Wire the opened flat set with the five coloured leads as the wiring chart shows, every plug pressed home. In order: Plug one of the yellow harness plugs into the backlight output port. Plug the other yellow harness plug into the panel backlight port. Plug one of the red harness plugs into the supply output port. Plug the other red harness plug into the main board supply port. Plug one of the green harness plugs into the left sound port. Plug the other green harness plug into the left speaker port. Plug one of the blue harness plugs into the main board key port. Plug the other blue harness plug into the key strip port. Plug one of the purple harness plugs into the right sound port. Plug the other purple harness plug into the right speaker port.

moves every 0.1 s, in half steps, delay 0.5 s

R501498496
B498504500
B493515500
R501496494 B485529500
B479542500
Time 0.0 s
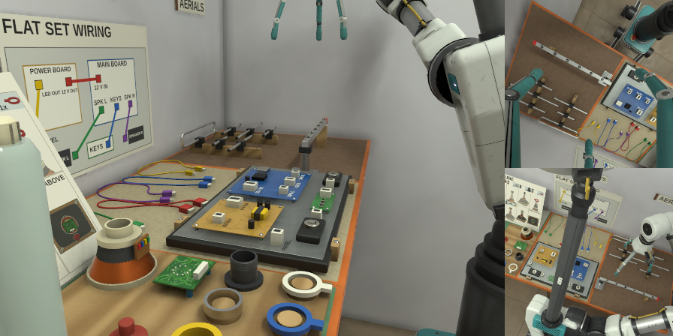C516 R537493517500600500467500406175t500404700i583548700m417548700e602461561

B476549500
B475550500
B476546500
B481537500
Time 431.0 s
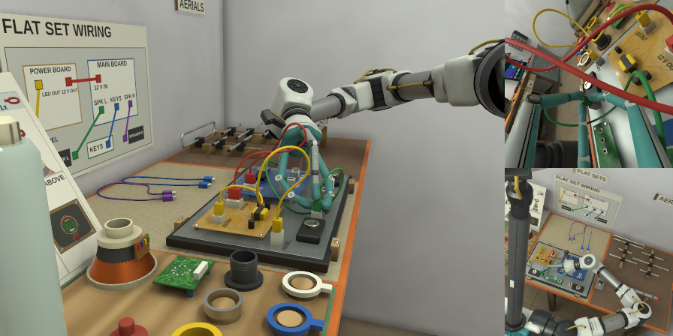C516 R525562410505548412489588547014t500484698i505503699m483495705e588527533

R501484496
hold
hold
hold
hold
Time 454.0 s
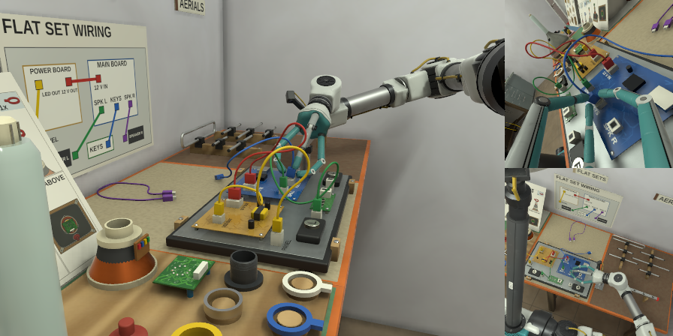C516 R522559452467544416485585550018t500494699i520514700m488508701e632519538

hold
Rt500512497
R494508500t500511497
R491508502
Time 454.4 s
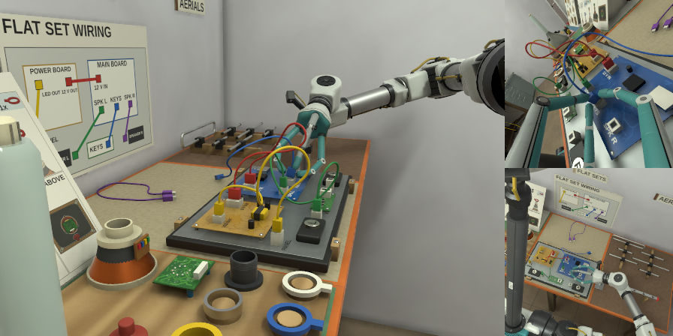C516 R522559452467544416485585550017t500494699i520514700m488508701e631519538

hold
R491506502t500514494
Rt500516493
Rt500518492
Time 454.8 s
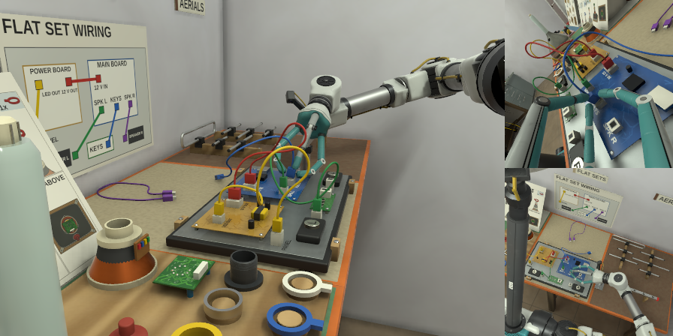C516 R522560452467544416485585550018t500493700i520514700m488508701e632519538

R496508501t500518492m501500500
Rt500518493m503499500
Rt500516495
Rt500513497m505498500
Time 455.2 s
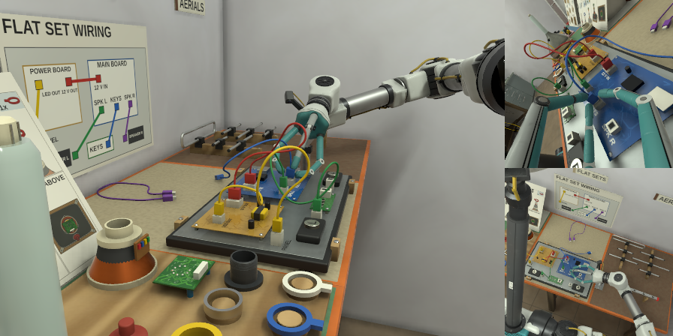C516 R521560452467544416485585550019t500492700i520514700m487508701e631519538

Rt500509500
Rt500507500
hold
hold
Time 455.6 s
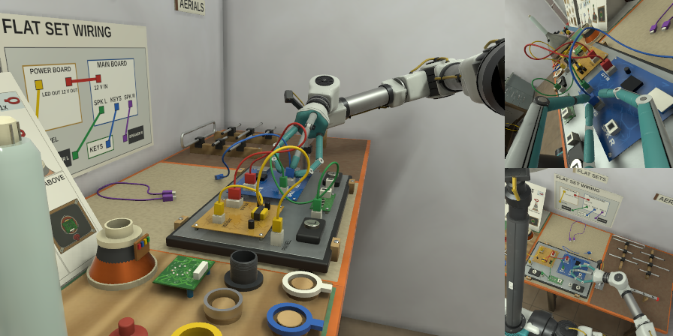C516 R521560452466544417485585550016t500497697i520514700m487508701e631519538

hold
hold
R497508497
R495510495
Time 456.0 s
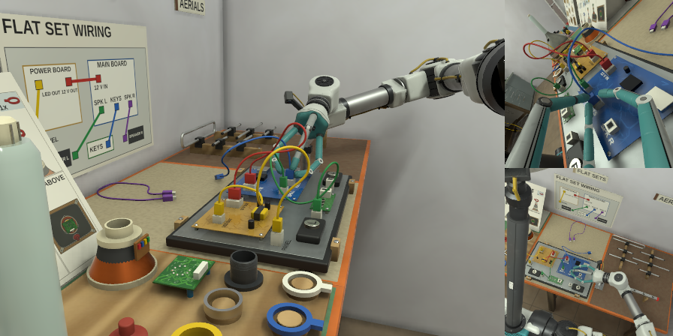C516 R521560452466544417486585550016t500494701i520514700m488507702e631519538

hold
hold
R495504495
R498500493
R498496491
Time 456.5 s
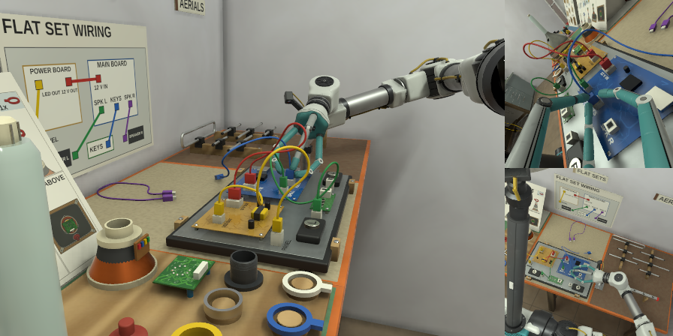C516 R521560453466544417486585550017t500494701i520514700m488506702e631519538

R498494491
R498494491
hold
Rt500495499m499501499
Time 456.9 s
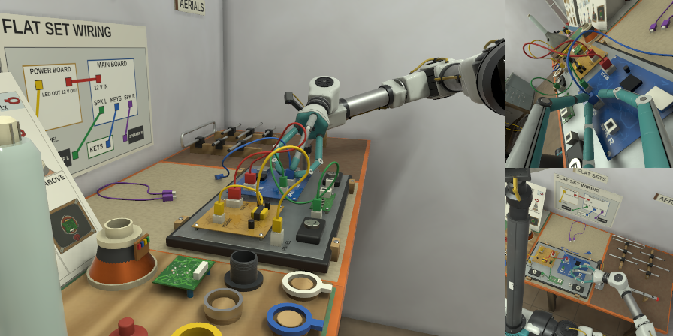C516 R521560452466544416486585550017t500494701i520514700m488506702e631519538

Rt500492499m498501498
Rt500492498m497502497
Rt500493500
Rt500487501i491492499m506496499
